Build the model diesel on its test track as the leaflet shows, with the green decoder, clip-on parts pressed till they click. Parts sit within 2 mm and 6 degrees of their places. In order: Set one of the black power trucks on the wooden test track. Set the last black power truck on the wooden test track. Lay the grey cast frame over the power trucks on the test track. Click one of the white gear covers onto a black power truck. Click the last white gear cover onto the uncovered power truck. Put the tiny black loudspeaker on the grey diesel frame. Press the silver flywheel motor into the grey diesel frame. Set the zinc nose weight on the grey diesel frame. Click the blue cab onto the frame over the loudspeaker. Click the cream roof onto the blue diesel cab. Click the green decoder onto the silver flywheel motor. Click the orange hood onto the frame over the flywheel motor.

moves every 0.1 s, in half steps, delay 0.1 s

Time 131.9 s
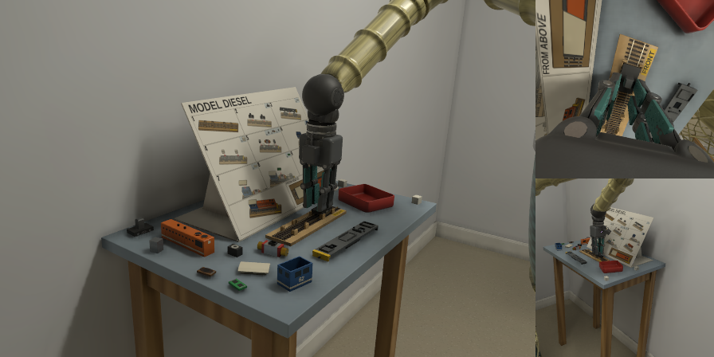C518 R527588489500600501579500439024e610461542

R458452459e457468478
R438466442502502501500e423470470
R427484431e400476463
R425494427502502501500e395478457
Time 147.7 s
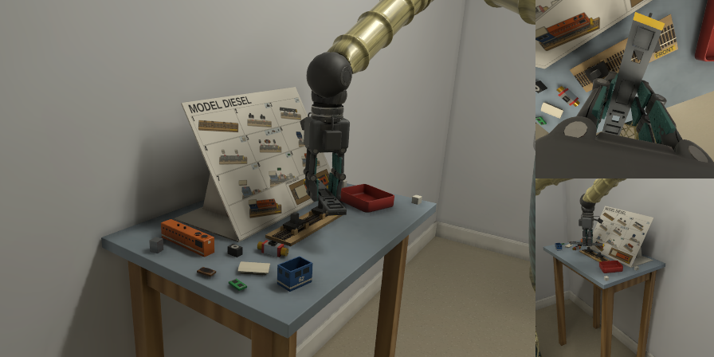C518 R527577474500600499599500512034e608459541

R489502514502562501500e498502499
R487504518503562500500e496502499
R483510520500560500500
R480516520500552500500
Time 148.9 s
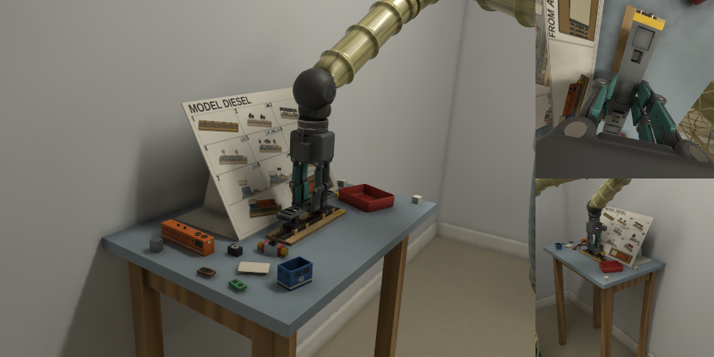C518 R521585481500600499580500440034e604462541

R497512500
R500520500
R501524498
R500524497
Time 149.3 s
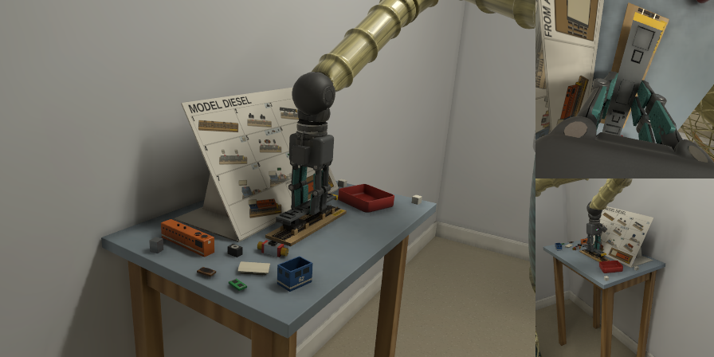C518 R521588482500600499580500440034e603464541

R498516499
R500506500
hold
hold
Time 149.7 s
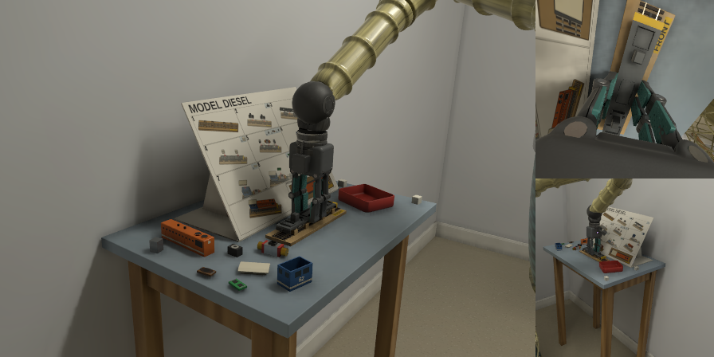C518 R521592482499600499580500440034e601466541

R500502500500502500510
R500498500500502500509
R500484500500500500500
R501468498e519490501
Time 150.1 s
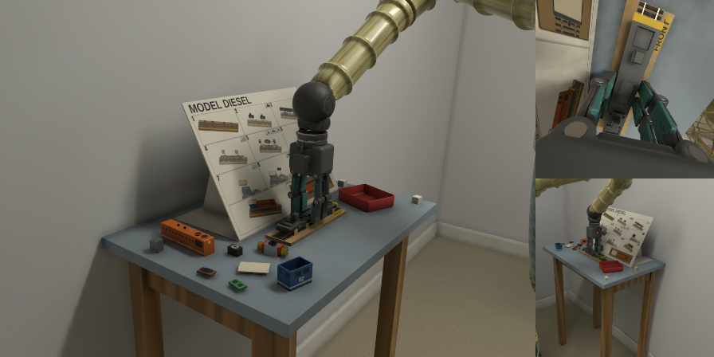C518 R521591482499600499579500439043e602465541

R512456504e538490506
R529452514
R556466529500502500500
R577484540500504500500
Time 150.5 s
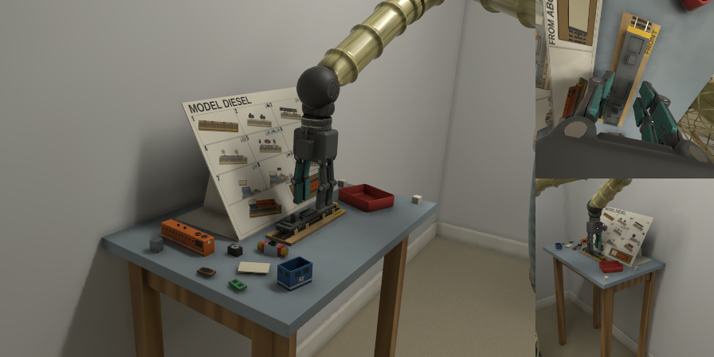C518 R526582484499600499579500439043e615463543

R590496547e632538520
R590500547501506498490e637552517
R587500544501508498500
R582500541501506498500
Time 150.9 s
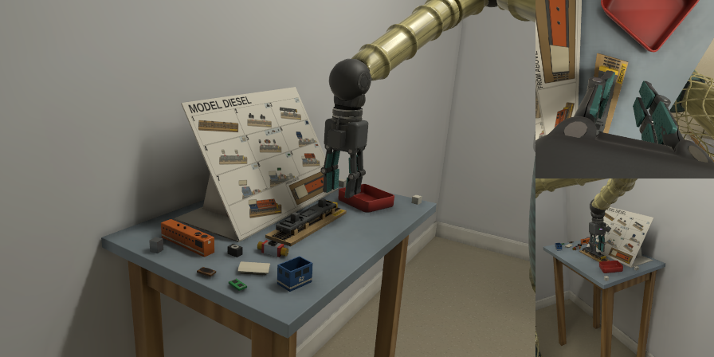C518 R543581493499600499577501437043e638470546

R573500536501506498500
R561500532501506498500
R556502529500504497500
R553502527501504498500
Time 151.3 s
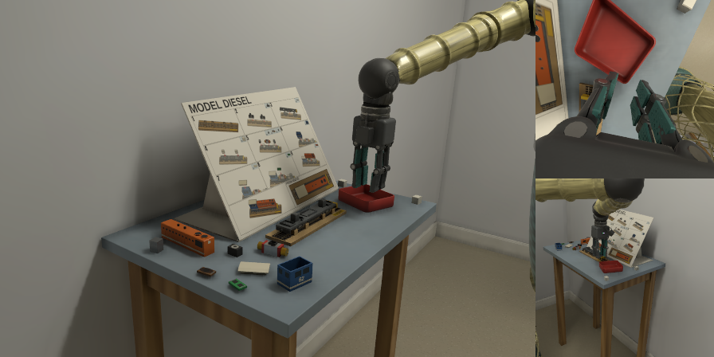C518 R560581503499600499574501433033e672494544

R554500525501504498500e589620467
R553500527502504497500
R556502529502506497500e573588455
R564500535e583578445
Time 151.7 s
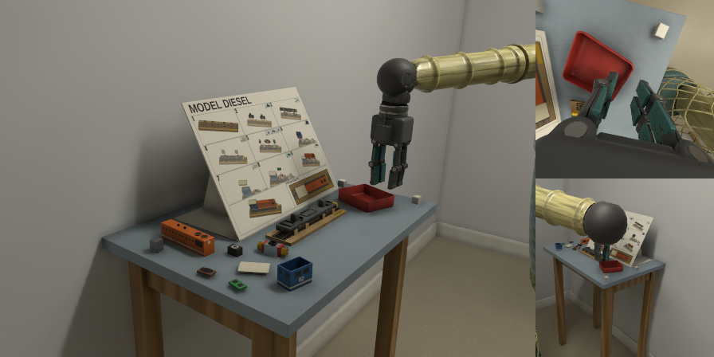C518 R572581509499600499572500431033e692519535

R576502542501504498500e590574432
R579506541501504498500e584562430
R568510536
R545520523501502498500
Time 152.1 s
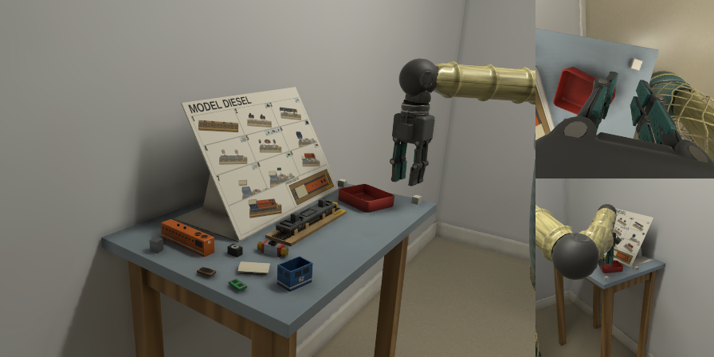C518 R586582517499600499570500429033e707531524

R520528510
R506528505
R500522503
R500512500
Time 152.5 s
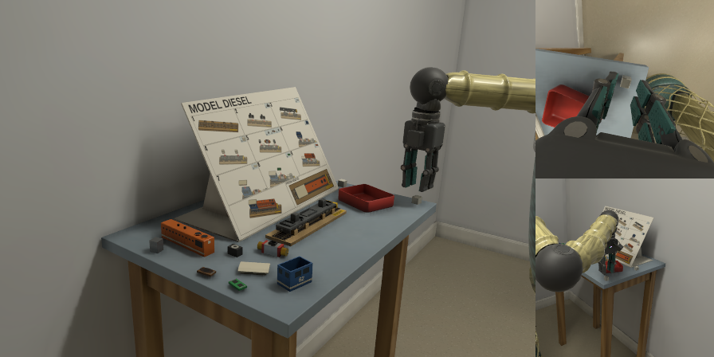C518 R592587520500600499570500428033e713535517

hold
hold
R501514498
R504528498
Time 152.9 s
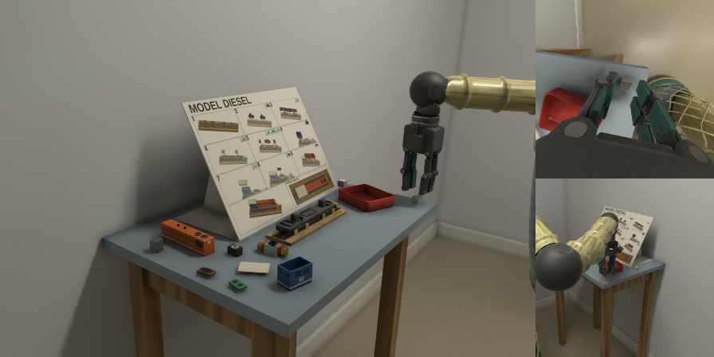C518 R592589520500600500570500428033e713535518

R503528500
R501520498500498500500e500504497
R500510497
hold
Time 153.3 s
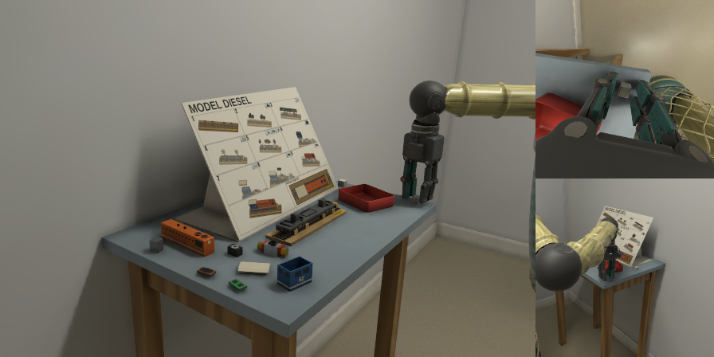C518 R593594520500600499570499429033e713535517

hold
R500500500502500501475
hold
hold
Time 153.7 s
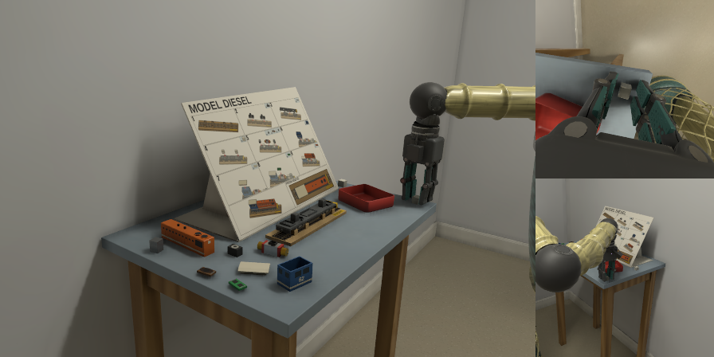C518 R593595520500600500570500429030e714535517

hold
hold
hold
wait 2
R497484498
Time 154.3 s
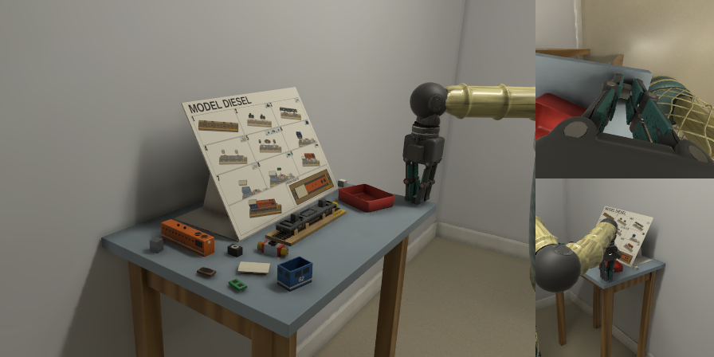C518 R593595520499600500570500429016e714535517

R495468496
R483454492
R468448486e462478534
R441452476500498497500e434454563
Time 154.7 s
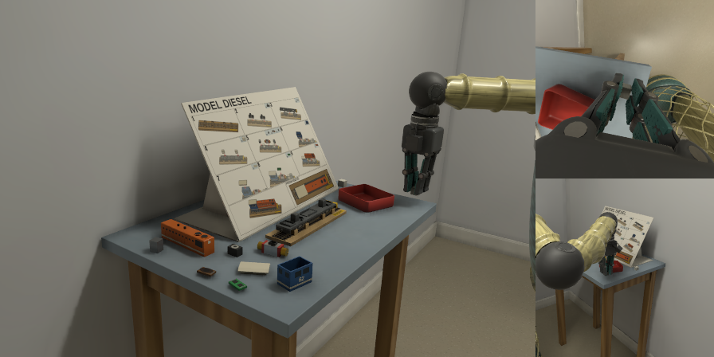C518 R590587519499600500570501429016e712534518

R422464467500494497500e413426580
R419478465500494500500e407410575
R423490466499494502500e408410564
R429494468499494502500
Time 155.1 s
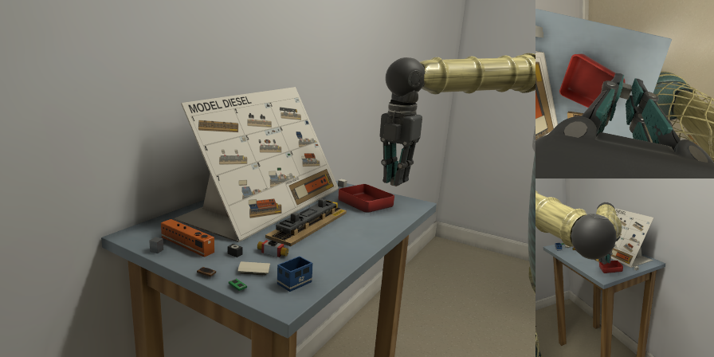C518 R574581512501600501573500431016e694519534

R430494470499494502500
R430496470499494502500e397408538
R425496467499494502500e390414531
R414496461499494502500e371412526
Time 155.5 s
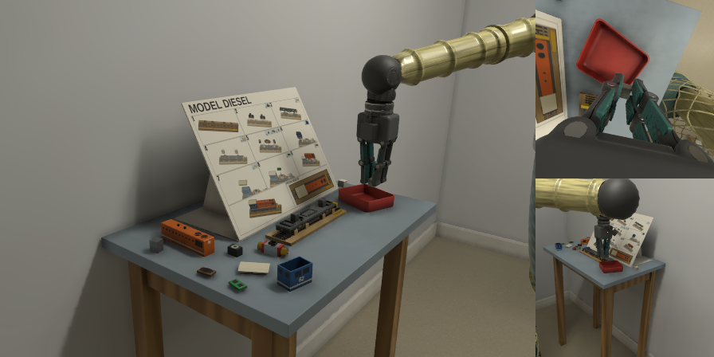C518 R559579505501600501576500435016e672497544

R409494462499494502500
R410496461499494502500
R419498465499494502500
R433502473
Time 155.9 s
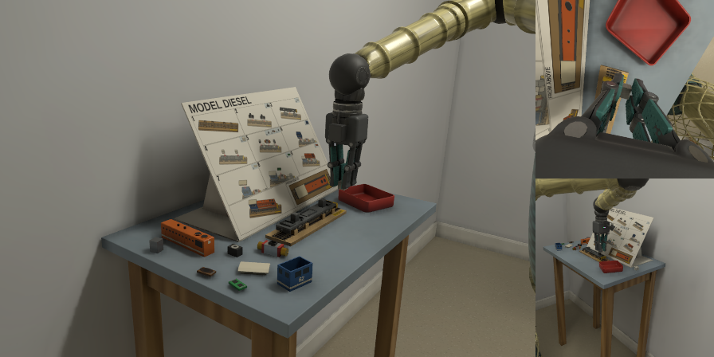C518 R539578497501600501579500438016e642478548

R451508479
R468512486e457498498
R483514493
R494514498
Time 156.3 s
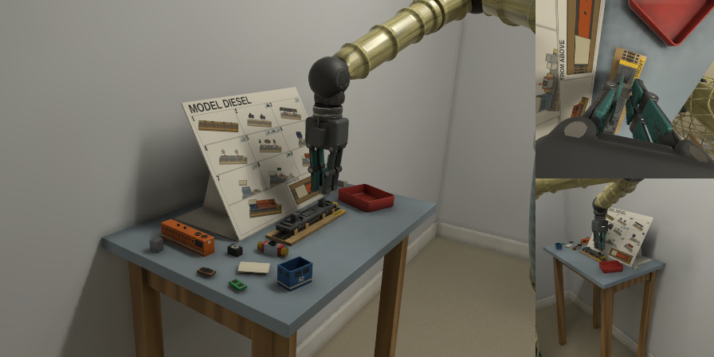C518 R530581493500600500579500439016e626473547

R498510499
hold
hold
hold
R500504500
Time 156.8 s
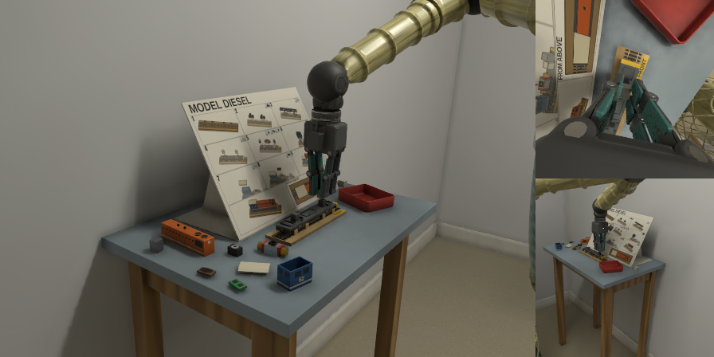C518 R529582492500600500579500439016e624474547

R500510500
R500516500
R500520500
R501518498
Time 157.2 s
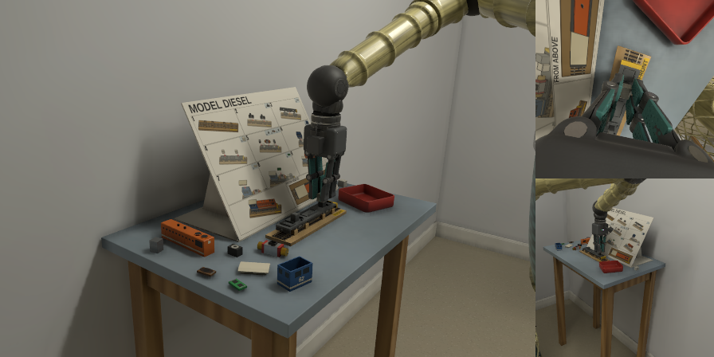C518 R529585493500600500579500439016e623474547

R501514498
hold
hold
R498502499
hold
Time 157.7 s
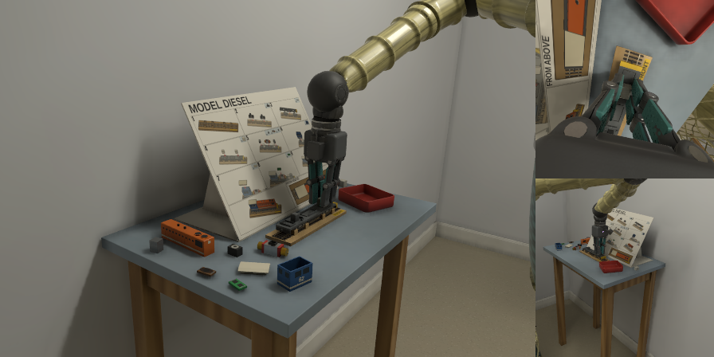C518 R530587493500600500579500439016e622475547

hold
R500508500
R500516500
R501522498
R501526498
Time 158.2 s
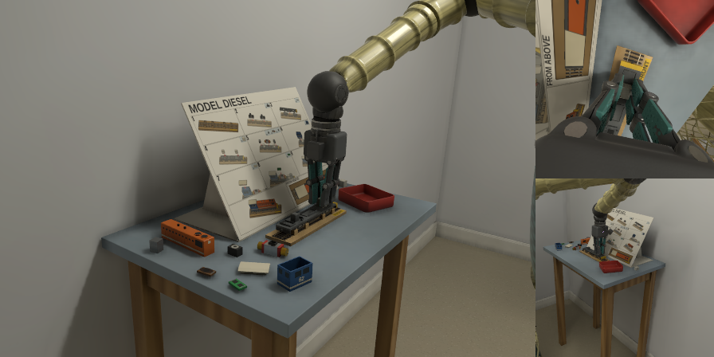C518 R529587493500600500579500439016e622475547

R500528500
R500524500e496514502
R500514500e503512502
R500504500
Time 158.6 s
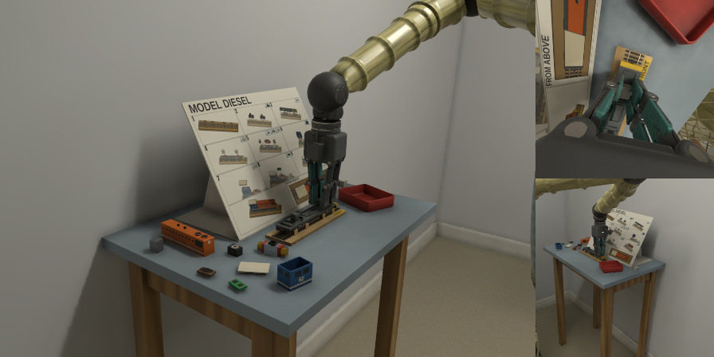C518 R530588493500600500579500439016e621475547

R501502498
hold
hold
R500502500501500498510
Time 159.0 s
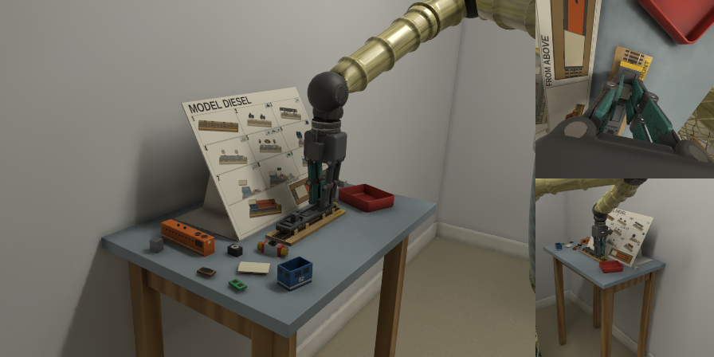C518 R530588493500600500579500439016e622475547

R500498500500500500508
R500486503500498500500
R504470508
R515460526500492500500
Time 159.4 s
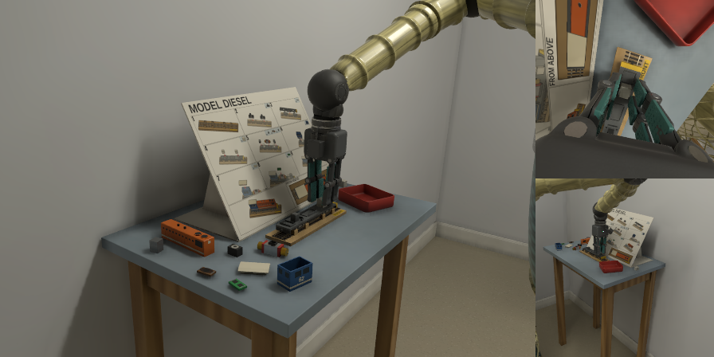C518 R530586493500600500580500440024e623475547

R525460546499482502500e576512504
R534474565496466502500e595532506
R538488576496450502500
R536496572496442505500
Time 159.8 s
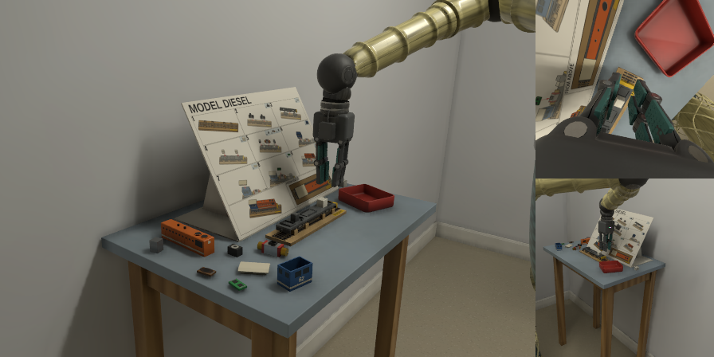C518 R537578507498600498592501461024e644480548

R534498565498440506500
R534500565499440504500
R534500565498440506500
R533500567498440506500
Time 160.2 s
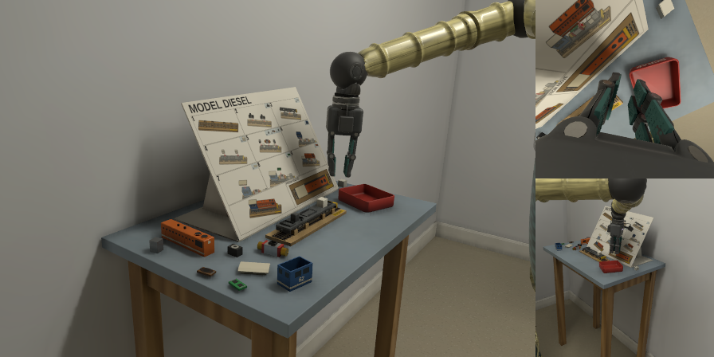C518 R544578521496600495600504501024e658487547

R536500566500440507500
R534500565501440508500
R533500567501440508500
R528500573501440508500
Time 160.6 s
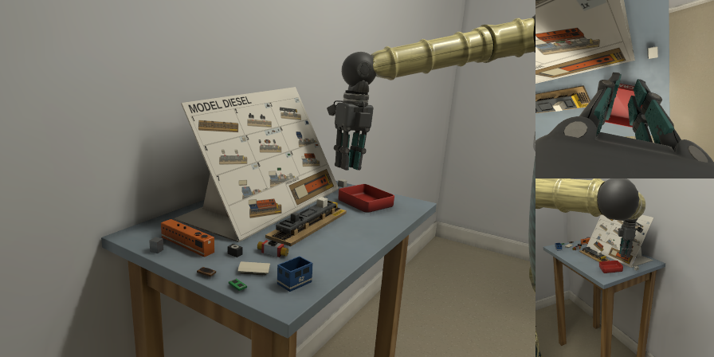C518 R551578536493599491589511545024e672497544

R524502575501444508500
R496514559500458507500
R473528537502474504500
R471534516502486501500
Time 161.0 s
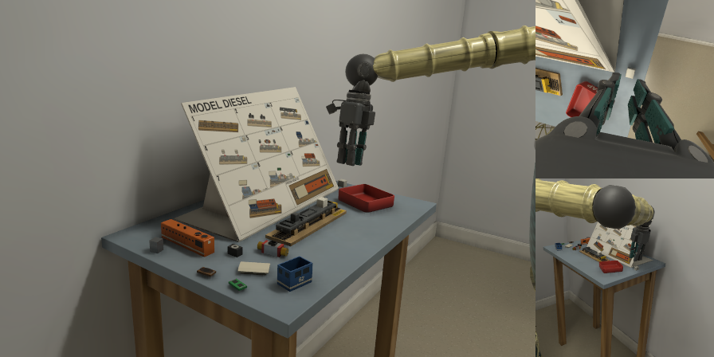C518 R553581550490599487566516573024e677501543

R486536502
R496528495
R499518494
R498508496502500501500
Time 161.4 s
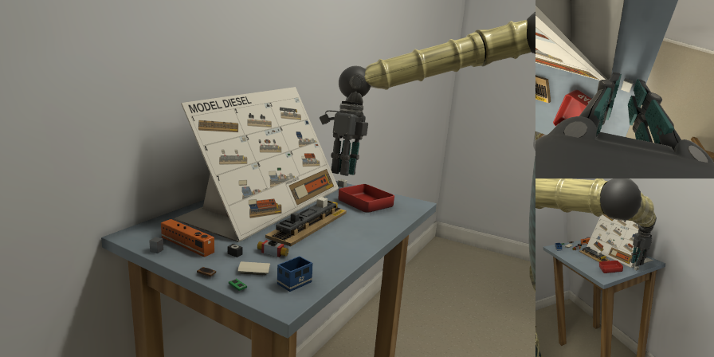C518 R551588552491599487563516576024e671496545

R498502499
hold
hold
hold
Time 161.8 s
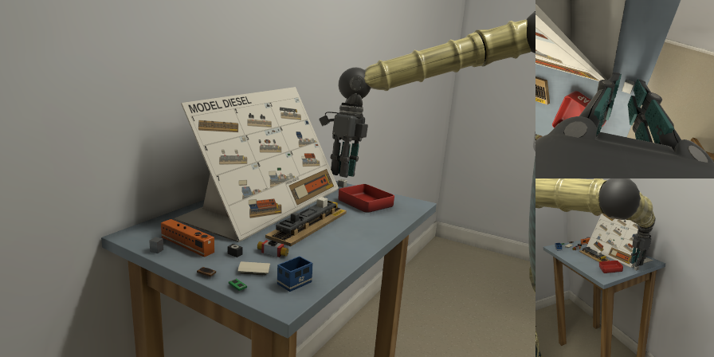C518 R550588551490599488563515576024e671497545

hold
R500500500
hold
R500500497
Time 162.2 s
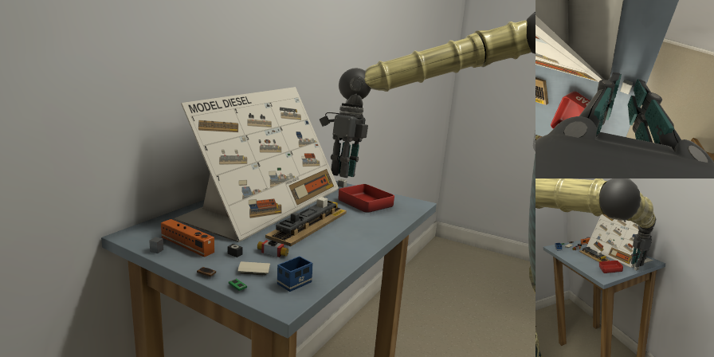C518 R551589552490599488563516576024e671497545

hold
hold
hold
R501512498
R503526500
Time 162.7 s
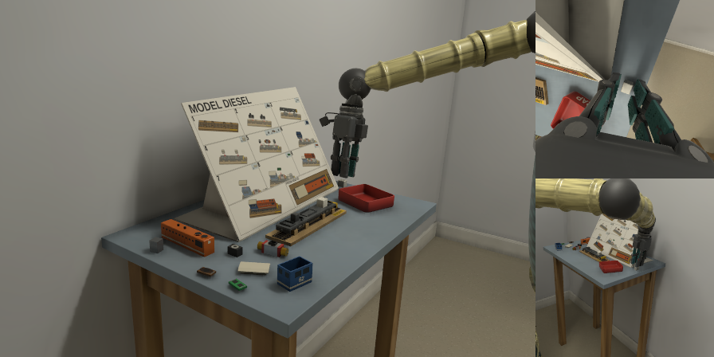C518 R551589552490599488563515576024e671497545

R503526500
R501520498
hold
R500500497
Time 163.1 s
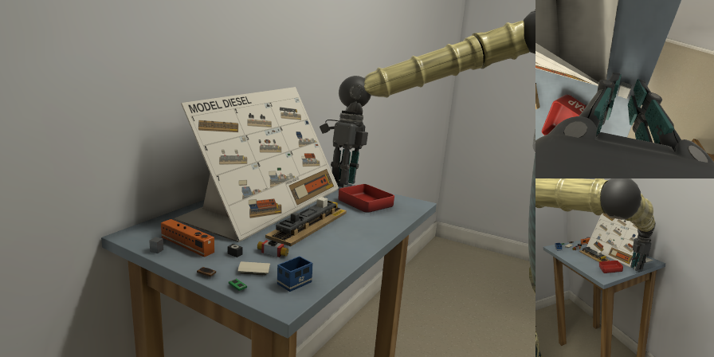C518 R551594552490599488563515576024e669496545

R500498497500500500484
hold
hold
hold
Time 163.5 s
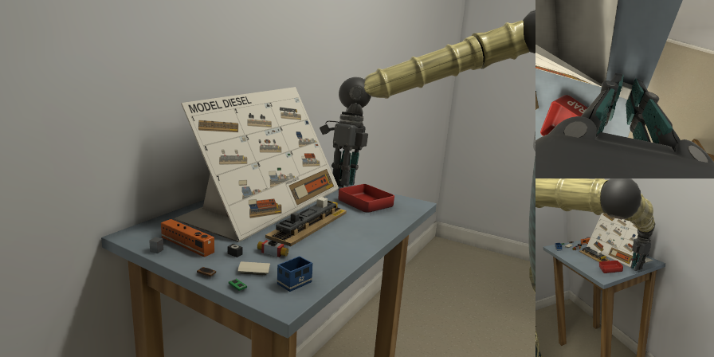C518 R551594552490599488563515576016e669496545

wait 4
R498498499
hold
hold
hold
R500484497
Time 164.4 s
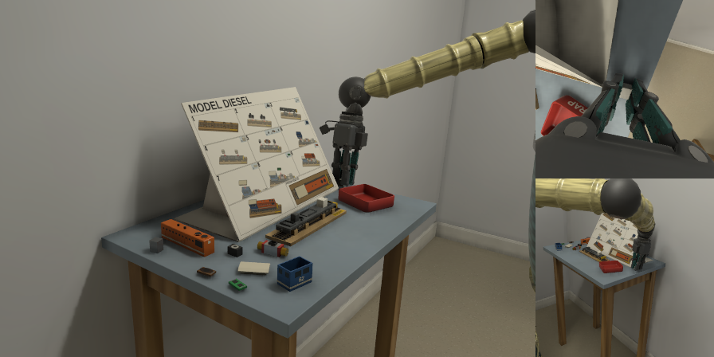C518 R551595552490599488563515576016e669496545

R502466497
R514448495501502498500
R521440488501508498500
R512458457500518497500
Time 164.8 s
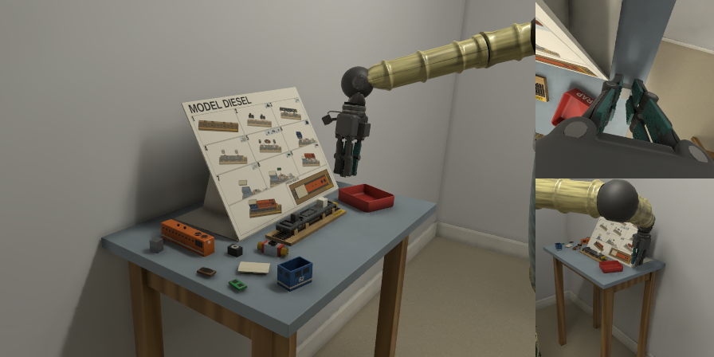C518 R554584551490599489565515574016e676500543

R494480424499530494500
R470492406500542490500
R453492403498554489500e437454521
R446492402500560490500e420446520
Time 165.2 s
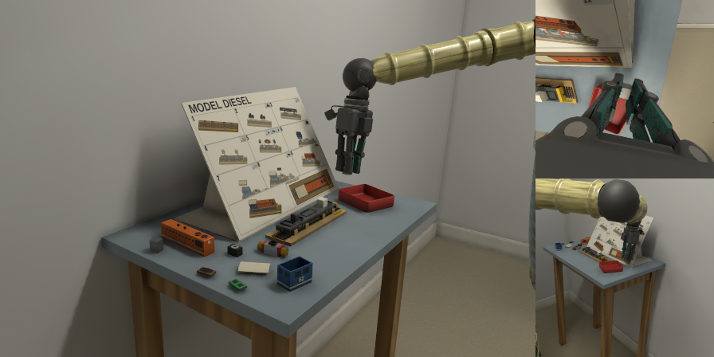C518 R550582535493599491582511555016e673498544

R444494401500562490500
R444492404500562493500
R445494407500562493500
R446494408500562493500
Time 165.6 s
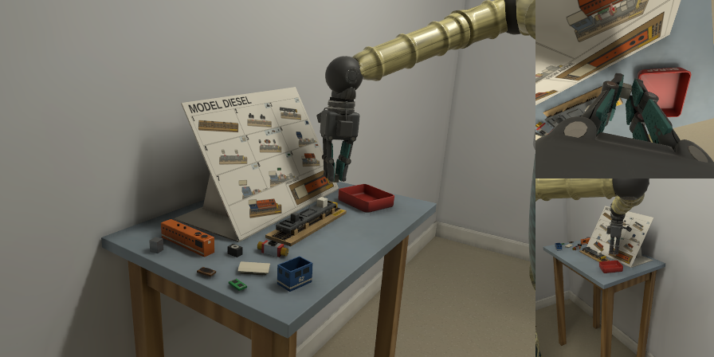C518 R537580511496600495600504506016e646481548

R447494411502562494500e388448497
R447496411502562494500e384458491
R445494410502562494500e378460484
R443494408502552497500e378462477
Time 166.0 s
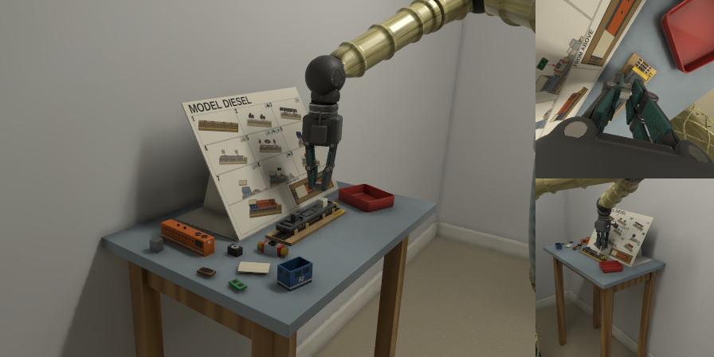C518 R526579494499600497594500465016e627472547

R447496411504542498500e386466473
R456498425501528498500e405478474
R464502441500514500500e427486478
R475508459499506502500
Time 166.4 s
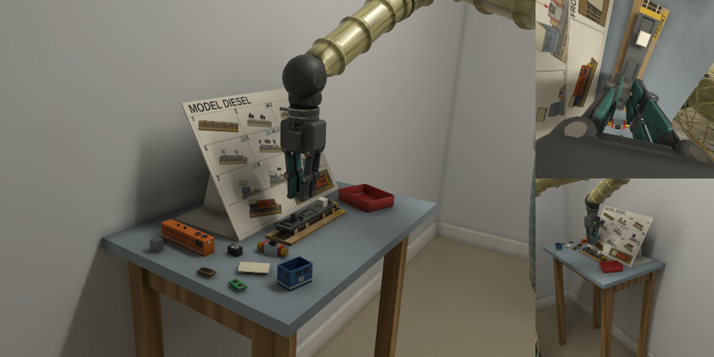C518 R515579474501600500580499440016e598464540

R485514474
R492514487
R500512497500500500500
R502508501
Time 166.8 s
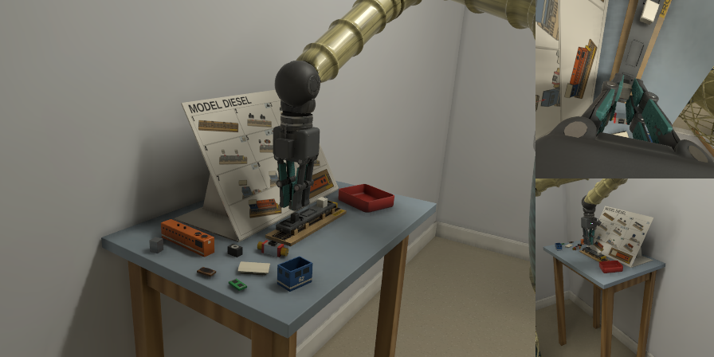C518 R513582471501600499580499440016e592465538

hold
hold
hold
R500504497
R500510497
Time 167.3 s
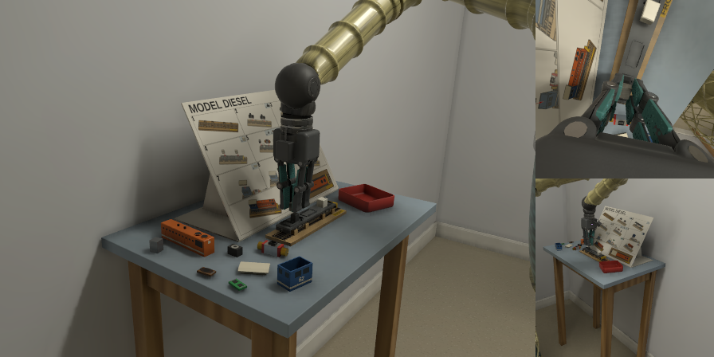C518 R513582471500600499580499440016e592465538

R500518497
R500520497
R501518498e496514502
R500514500
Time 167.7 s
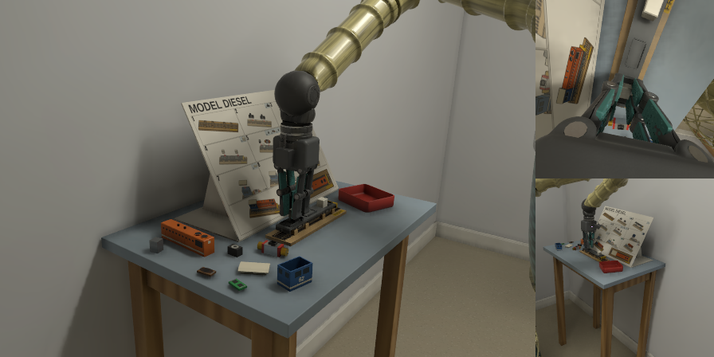C518 R513586470501600499580499440016e590466538

R500508500
hold
hold
R501510498
R501516498
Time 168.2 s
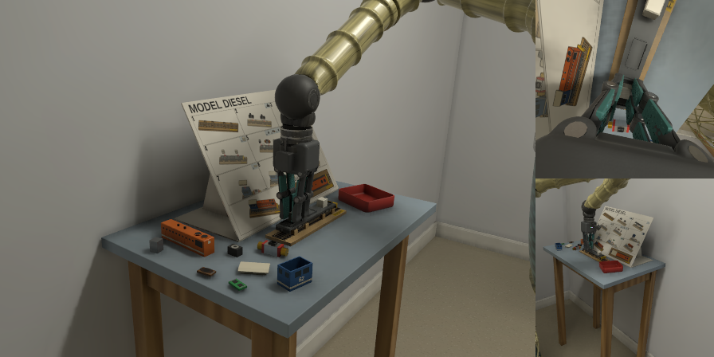C518 R513588470500600499580499440016e590467538

R500522500
R500526500
R500528500
R498524499
R498514499
